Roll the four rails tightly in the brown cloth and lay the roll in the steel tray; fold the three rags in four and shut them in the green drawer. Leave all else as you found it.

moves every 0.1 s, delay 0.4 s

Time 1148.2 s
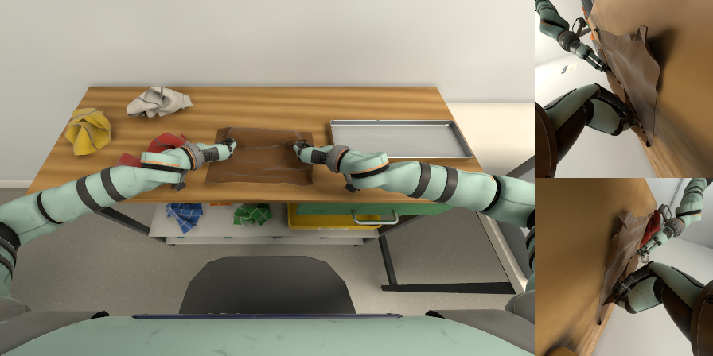C562 R526619335497553585400499497009t513529604i518551605m503551605e614577269 L468619338502553585400501501009t513471604i518449605m504449605e382585264 E500555

Ri500503500
Li500498500
hold
hold
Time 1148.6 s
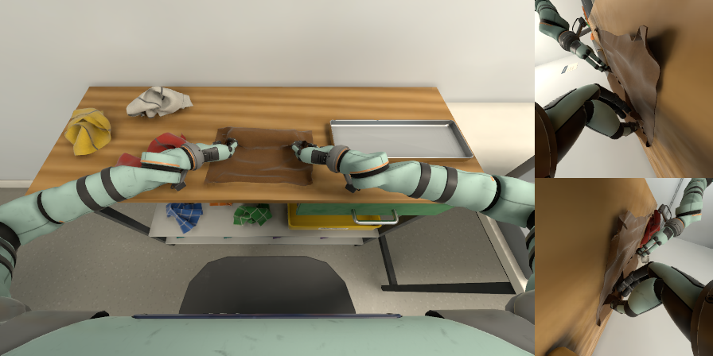C562 R526619335497553585400499497021t513523604i518557605m503556605e614577269 L468619338502553585400501501021t512478604i518444605m504444605e382585264 E500555

R501497496 L499496496
R502494492t500499500i500501500m500501500 L499494492i500499500
R502493491 L498493490
R502493491 L498493490t500501500m500499500
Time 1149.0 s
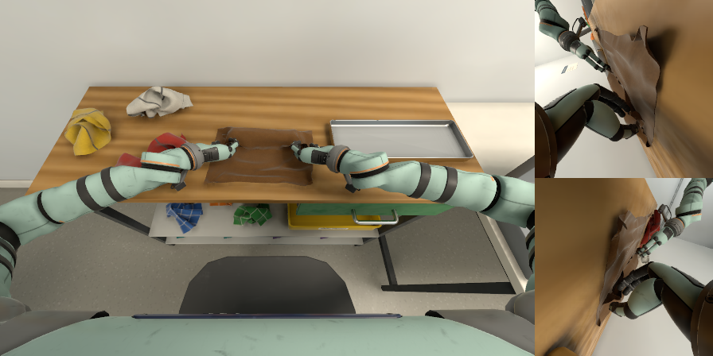C562 R526619335497553585400499497024t513521604i518557605m503558605e614577269 L468619338502553585400501501024t512479604i518443605m504442605e382585264 E500555

R502494491 L498494491
R502494491499500500500t500499500i500501500m500501500 L498494491499500500500i500499500m500499500
R501493490494501501500 L497493489493499499500
R501493489487502502500t500499500i500501500 L496493488487498498500t500501500m500499500
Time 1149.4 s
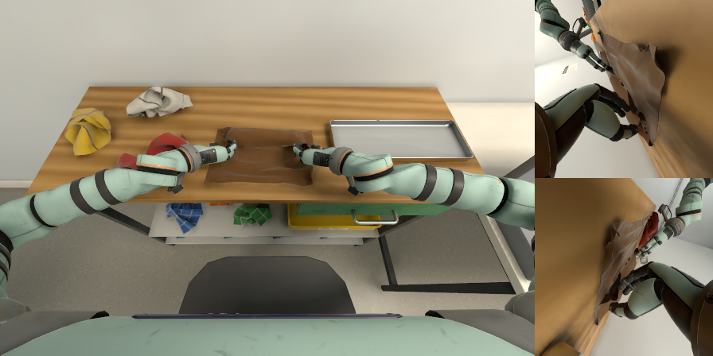C562 R526617333497553585400499497025t513521604i518558605m503558605e616576268 L467617335502553585400501501025t512479604i518442605m504442605e381584263 E500555

R500493489484502502500e502474512 L495493488484498497500
R500492490484503502500t500499500i500501500m500501500e501474513 L495492488484498497500t500501500i500499500m500499500
R500492490484503502500 L496492488484498498500
R500493490484502502500t500498500i500501500m500501500 L496494487484497498500t500501500
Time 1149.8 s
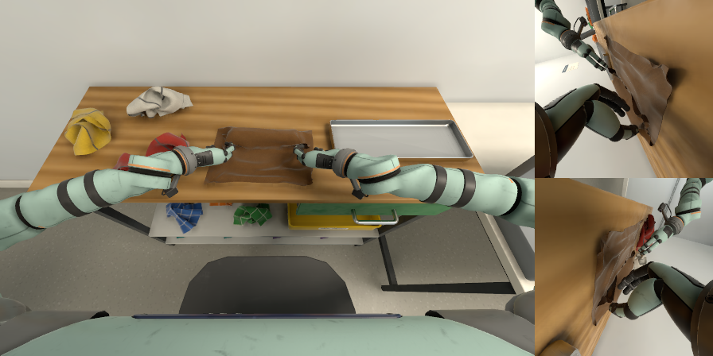C562 R527615328497559581400497498027t512520604i518559605m503559605e617574267 L466615331501559581400502500026t512480604i518441605m504441605e379582262 E500555

R500493490484502502500 L495493487484497497500
R500493489484502502500 L495493488484498497500
R499496489485502502500 L497496489485498498500
R499499490485502501500 L497499490485498499500
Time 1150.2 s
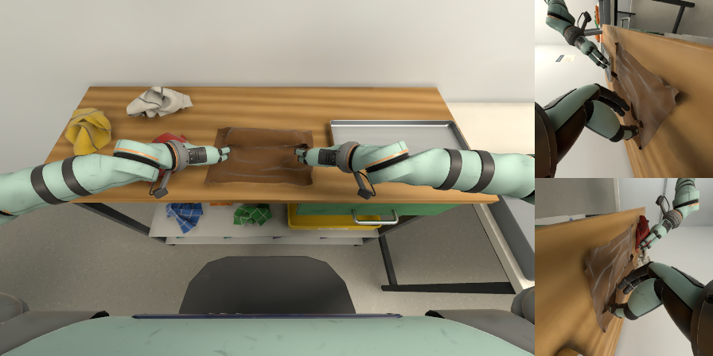C562 R527613324498576565400494503028t512519604i518560605m503560605e618564272 L464613325501576565400506495028t512481604i518440605m504440606e376571265 E500555

R499501491485502500500 L498500491485498499500
R498501491486502500500 L498501491486498499500
R498501490486502501500 L497501491486498499500
R498501490485502501500 L497501490486498499500
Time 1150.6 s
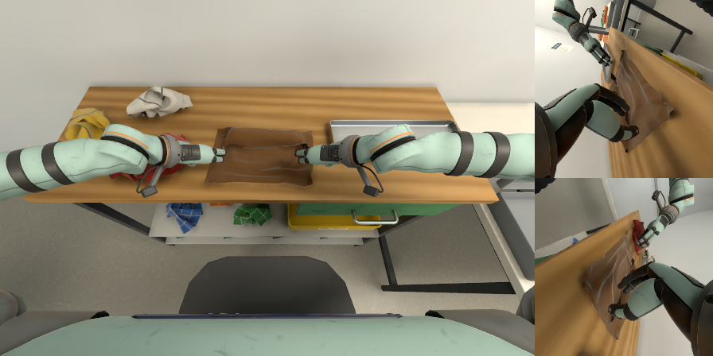C562 R527612319497589545401492508030t512518604i518560605m503560605e618555275 L462612320502589545401507490029t512481604i518440605m504440606e374562267 E500555

R499501490486502500500 L498501490486498499500
R499501491487502500500 L498501491487498499500
R499500494492501500500 L499499494492499499500
R499499497497501500500 L499499498497500500500
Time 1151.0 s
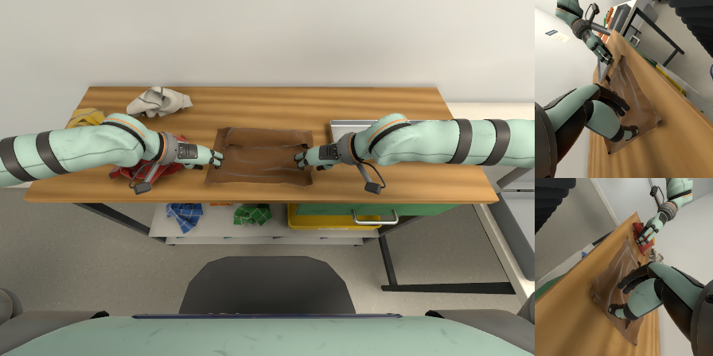C562 R526613314497597525401494513030t512518604i518560605m503560605e616550278 L461613315502597524401506485029t512481604i518440605m504440606e374557269 E500555

L500499499
R500498499
R500498500500499500500t500498500i500502500m500502500
R495499503499498500500 L500502498498502500500
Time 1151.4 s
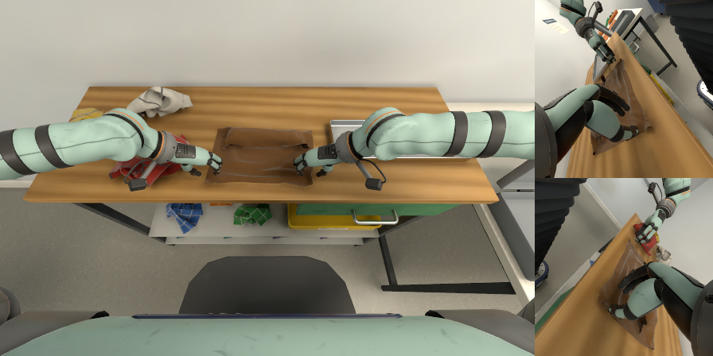C562 R526614311497600509401496516030t512518604i518560605m503561605e615548280 L460614312503600509402504482029t512481604i518440605m504440606e374555270 E500555

R489499506498497500500t500497500i500503500m500503500 L500506497497505500500
R486499508498497500500i500503500m500503500 L499507498497506500500
R486499508498496500500t500498500 L499506497496506501500
R487498508498496500500t501497500i500503500m500503500 L500506497496506501500
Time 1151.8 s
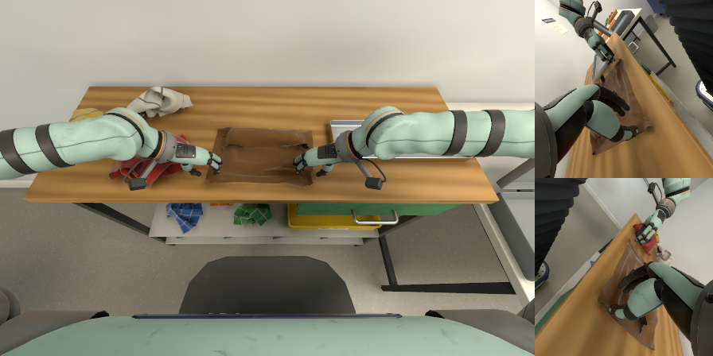C562 R525614311497600509401496515032t512517604i518561605m503561605e614548281 L460614312503600509402504483029t512481604i518440605m504440606e374555270 E500555

R487498508498497500500 L500506497497506500500
R487498508498497500500t500496500i500504500m500504500 L500506497
R487498508499496500500i500502500m500502500 L501506498499501500500
R487498508499496500500t500495500i500504500m500504500 L500507499
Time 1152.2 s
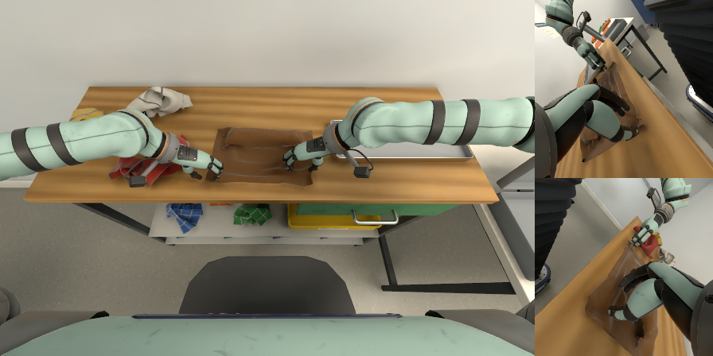C562 R519614315497600504401497509038t512514604i518565605m503565605e608549287 L460618310502600502400502492029t512481604i518440605m504440606e376558272 E500555

R487499508498497500500t500498500i500502500m500502500 L500507499t501498500i500502500m500502499
R488500507499498500500t500496500i500504500m500504500 Lt501497500i500501500
R488501507500498500500t500498500i500502500m500502500 Lt501492499i500504499m500503499
R489502507500498500500t500496500i500504500m500504500 L501501499t501488497i500507498m500504499
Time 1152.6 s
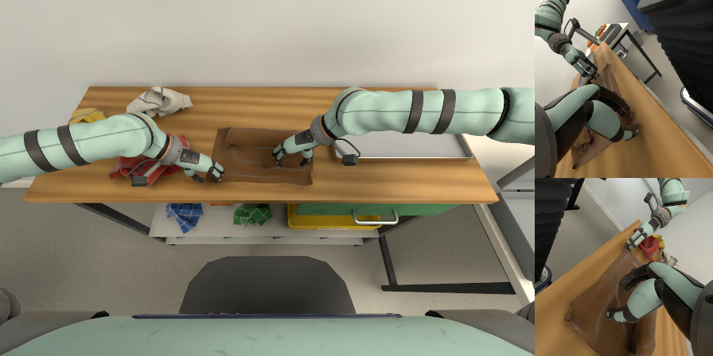C562 R513614319497600501400497504045t513510604i518568606m503568605e602551292 L460622310503600500400503495029t512481604i518440605m504440606e377560272 E500555

R490502507500498500500t500498500i500502500m500502500 Lt501488497
R490501507501498500500t500496500i500504500m500504500 L501501499t501487497i499507499m500504499
R489501507501498500500t500498500i500502500m500502500 Lt501491498m500504499
R489501507t500496500i500504500m500504500 Li500504500
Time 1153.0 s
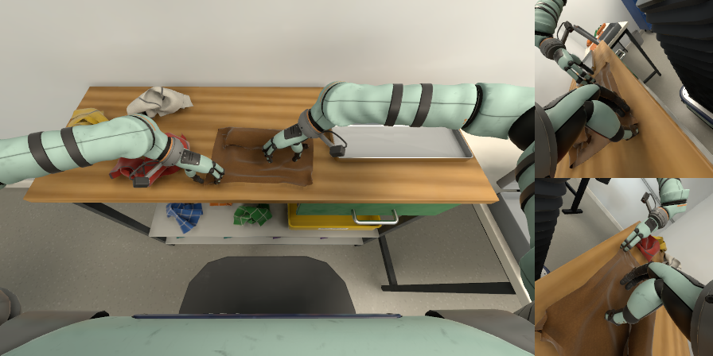C562 R508615323497600500400497501051t512507604i518571606m503571605e597552295 L460622310502600500400502495024t512480604i518443605m504442604e377560272 E500555

R489501507500499501500t500498500i500502500m500502500 Lt500495499i500504499m500503500
R489501507500498501500t500496500i500504500m500504500 Li500504499m500503500
R489502507501498500500i500502500m500502500 Lt500496499i500504499m500503500
R489502507501498500500t500496500i500503500m500504500 L500498499m500503500
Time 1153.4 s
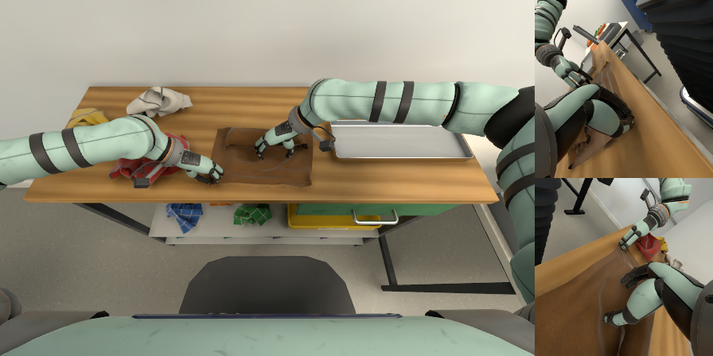C562 R502616327498600500400498498059t512504604i518575606m503575605e590555299 L460623310503600500400503495003t514465601i517450603m504448603e377561272 E500555

R490501506 L500497499t501495499i500505499m500503500
R494500503500499500500 L501497499m500503500
R499499501 L501496499t501494498i500506498
L501496499t501493498m500503499
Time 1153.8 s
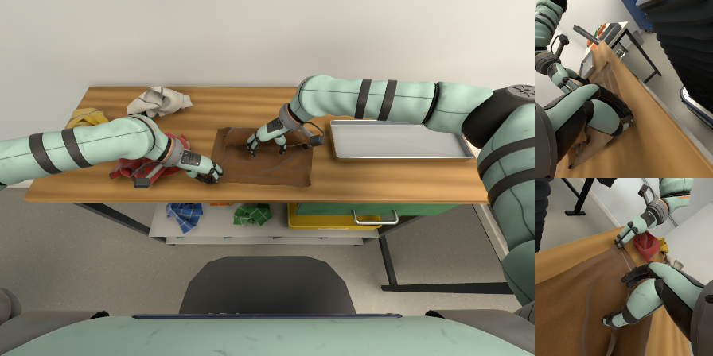C562 R497618330497600500400497495066t512500604i518579606m503579605e584558301 L460623310503600500400503495000t513464601i517452603m504451603e377561272 E500555

L501496499i499507498m500503499
hold
Lt501493497
Li500507498m500502500
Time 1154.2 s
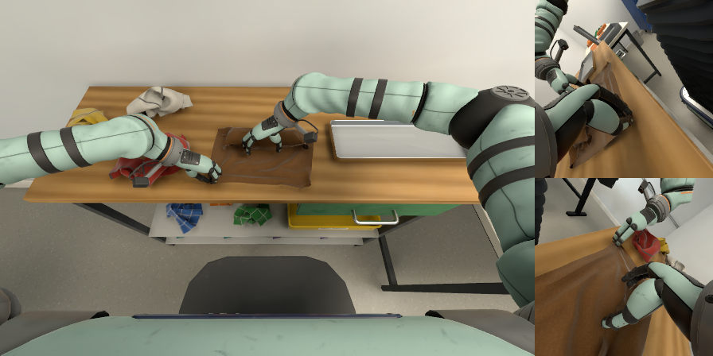C562 R496618331497600499400497494070t512498604i518580606m503581605e582558301 L460622310503600500400503495000t513463601i518453603m504453604e377560272 E500555

hold
hold
Lt501492497i500507497m500503499
hold
R501498499
Li499507497
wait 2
